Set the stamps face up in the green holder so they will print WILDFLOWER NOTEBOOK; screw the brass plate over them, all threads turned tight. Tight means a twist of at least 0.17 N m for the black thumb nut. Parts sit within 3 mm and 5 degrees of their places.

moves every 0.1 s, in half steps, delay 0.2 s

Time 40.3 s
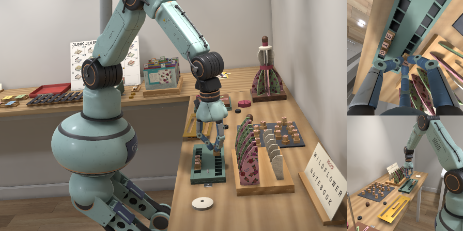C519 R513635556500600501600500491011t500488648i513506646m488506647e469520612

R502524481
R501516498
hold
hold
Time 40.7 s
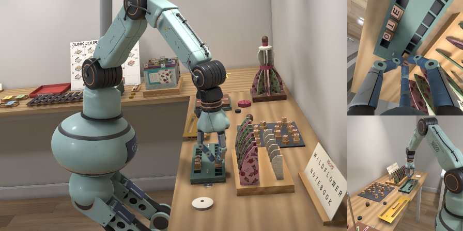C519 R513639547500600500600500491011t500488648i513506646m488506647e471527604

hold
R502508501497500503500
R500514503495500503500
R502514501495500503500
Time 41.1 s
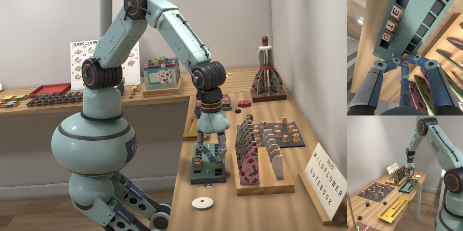C519 R513639547500600500600500491011t500488648i513506646m488506647e471527604

R501512498
R500512497
R498512499
R500512500
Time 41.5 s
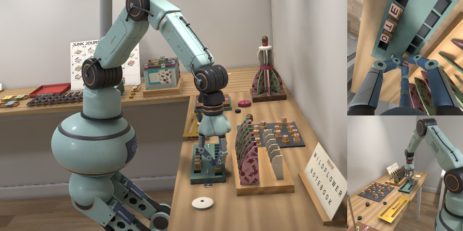C519 R513642547498600497600502491011t500488648i513506646m488506647e473528604

R500510500
R500506500
hold
hold
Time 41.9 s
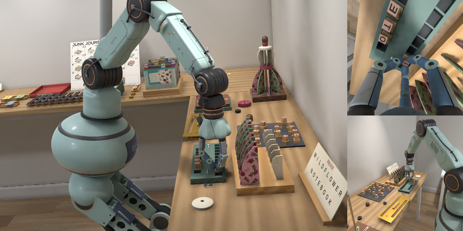C519 R513645547498600497600502491011t500488648i513506646m488506647e473529603

Rt500489500i504502500m496502500
Rt500490497i507504500m493504500
Rt500490497i509506500m491506500
Rt500495500i506504500m493504500
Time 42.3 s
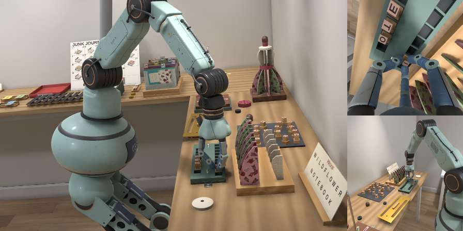C519 R513645547498600497600502491012t500487647i514506646m488507647e473529603

Rt500500501i500501500m499501500
Rt500503502i496499501m503499500
hold
Ri497499500
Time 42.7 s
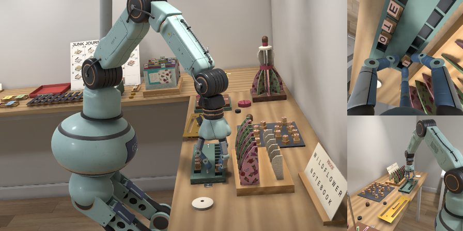C519 R513645547498600497600502491030t500477646i520511646m480511647e473529603

Rt500501500m501499500
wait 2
R500478500
R501454506500502500500
R502432532501514498500
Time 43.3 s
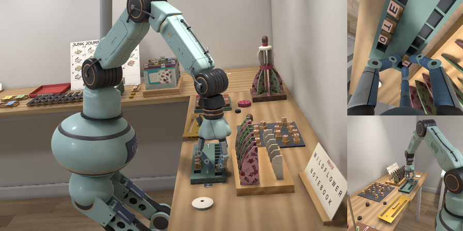C519 R513645547498600497600502491023t500480647i517510647m483510647e473529603

R505424563501528498500
R515440597500544497500
R524464620501558496500
R536486621501564496500
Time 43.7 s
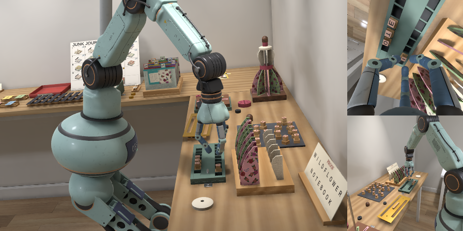C519 R513634551499600497599501484023t500480647i517510647m483510647e469520611

R546496612503566497500
R559502599504566495500
R568502588504566495500
R581500578504566495500
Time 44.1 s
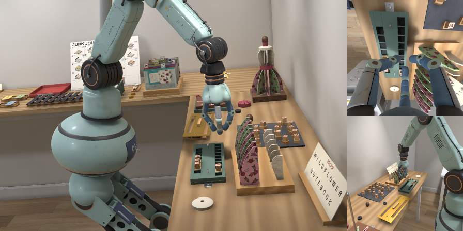C519 R521627579501600497579498439023t500480647i517510647m483510647e468512625

R588500566504564495500
R601502553505564494500
R610506542505564494500
R621528531504564495500
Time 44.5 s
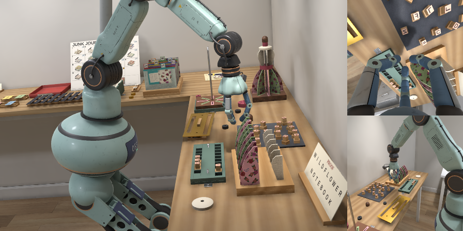C519 R538627596503600498541497409023t500480647i517510647m483510647e474515631

R625550521504562495500
R599558511504548495500
R569552504501532496500
R534530499501516496500
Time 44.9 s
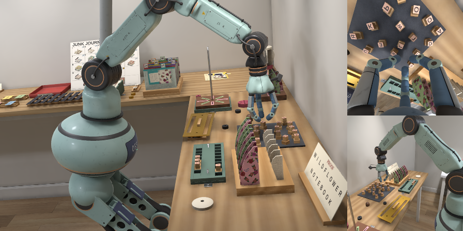C519 R560631603505600499501498400023t500480647i517510647m483510647e489528631

R510512498
hold
hold
R500514497
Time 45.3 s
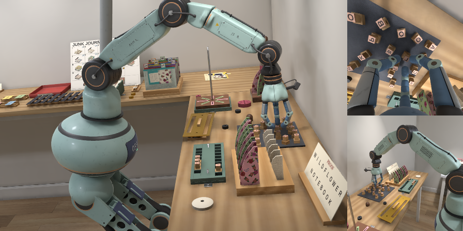C519 R573639604506600499480500402023t500480647i517510647m483510647e496538630

R500528497
R500528500
R500520500
hold
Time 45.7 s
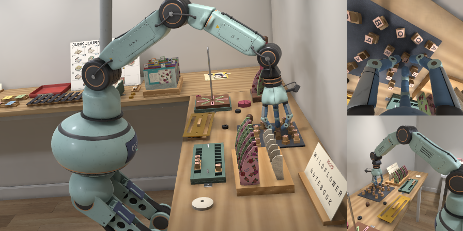C519 R572642603507600499481500402023t500480647i517510647m483510647e496539629

R500504500
hold
hold
Rt500508500i495497500m505497500
hold
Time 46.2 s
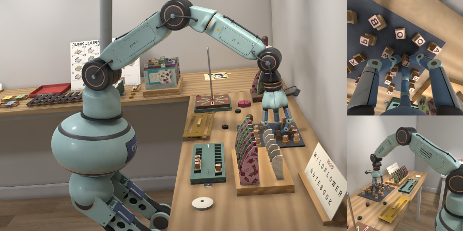C519 R573645603507600499481500402023t500480647i517510647m483510647e497540629

hold
Rm503498499
Ri495498499m505498498
Rt500501499i493497498m507498497
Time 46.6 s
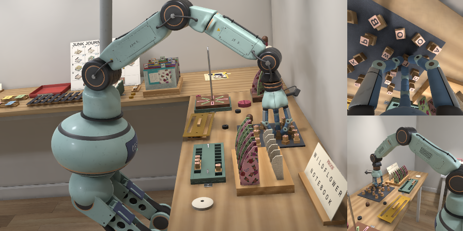C519 R573645603507600499481500402013t500488647i514508647m486508648e497540629

Rt500502498i492497497m508497496
Ri491497496m509497495
Rt500503498i490497496m511497495
Ri489497495m511497495
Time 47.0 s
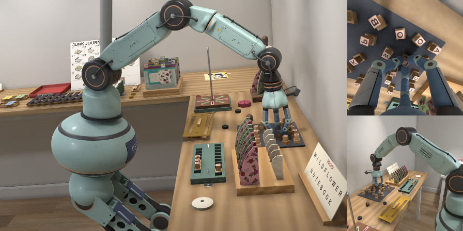C519 R573645603507600499481500402012t500488647i513507647m487507647e497540629

hold
hold
R500478500
R497454500
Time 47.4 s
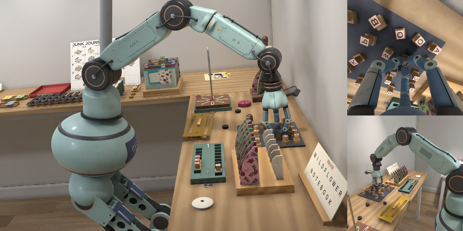C519 R573645603507600499481500402011t500488646i513506647m487507647e497540629

R480430502
R456418500
R414418498500498500500
R380432493500496500500
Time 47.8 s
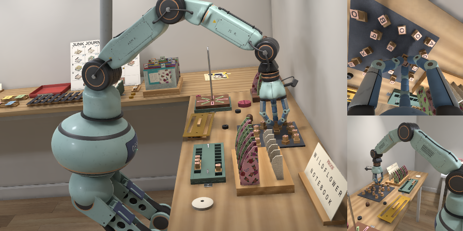C519 R571637604507600499481500402011t500488646i513506647m487507647e494535630

R367460480499496502500
R370486467500496503500
R386500450500496503500
R399502434500496503500
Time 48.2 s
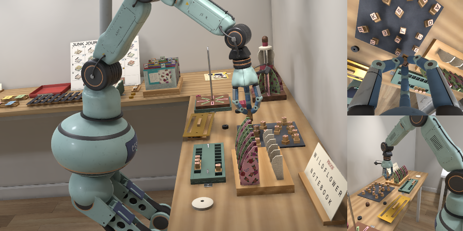C519 R548623602508600498483500401011t500488646i513506647m487507647e476515633

R413500417500494503500
R427502403
R441508385500496500500
R452520374500496500500
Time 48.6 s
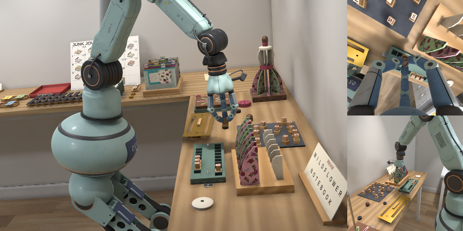C519 R524623586507600499487500401011t500488646i513506647m487507647e465509630

R467546378499496502500
R480572391499496502500
R492572430
R500556472
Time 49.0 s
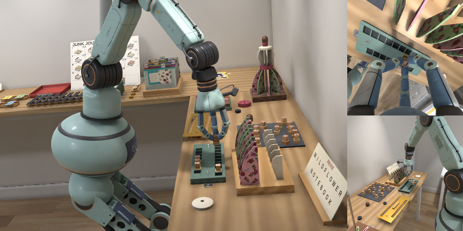C519 R515627563507600500490501401011t500488646i513506647m487507647e466515617

R499530494
R500510500
hold
hold
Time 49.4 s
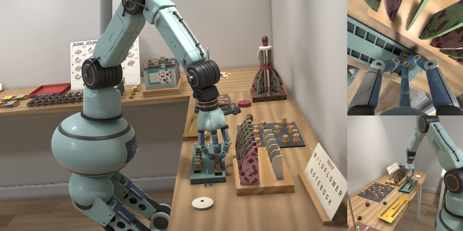C519 R514639553507600500491501400011t500488646i513506647m487507647e470523608

R503508503496500499500
R505514504494502498500
R502516501
R498514499
R498512499
